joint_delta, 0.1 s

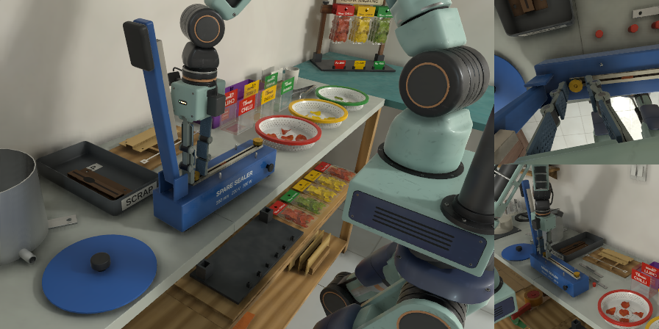R joints 17 35 49 119 -36 41 -129, 410 181 885, 0 5 -100, 8 -100 -5, 34. Torso joints 345. Base. Camera -65 735 1307, 47 -74 -49, -82 -57 7

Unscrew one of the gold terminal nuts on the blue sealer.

R453473437499562480713500 B500500500
